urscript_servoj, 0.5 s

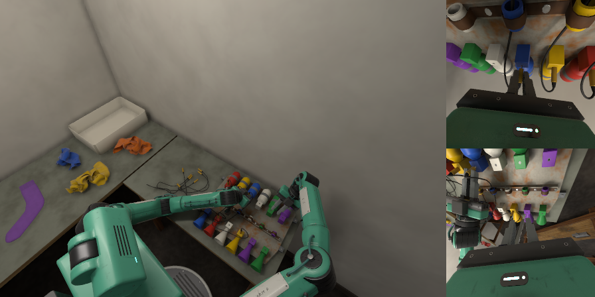R joints 106 22 -123 60 -37 94 15, 660 -170 195, -48 22 -85, 14 -94 -32, 22. L joints 38 8 -45 98 3 -83 41, 685 7 76, 71 -9 -70, 12 99 -1, 10. Torso joints 628. Base. Camera 154 -285 1145, 48 44 -76, 69 -73 1
servoj([1.8421, 0.3760, -2.1547, 1.0503, -0.6523, 1.6387, 0.2629]) # right
rq_move(204) # right
servoj([0.6603, 0.1369, -0.7915, 1.7101, 0.0592, -1.4521, 0.7170]) # left
rq_move(233) # left
set_torso([0.628])
set_base([0.000, 0.000, 0.0000])

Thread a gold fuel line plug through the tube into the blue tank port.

servoj([1.8381, 0.3716, -2.1544, 1.0391, -0.6515, 1.6437, 0.2589]) # right
servoj([0.6393, 0.1391, -0.7988, 1.6829, 0.0471, -1.4134, 0.7227]) # left
rq_move(255) # left
set_base([0.000, 0.000, 0.0003])
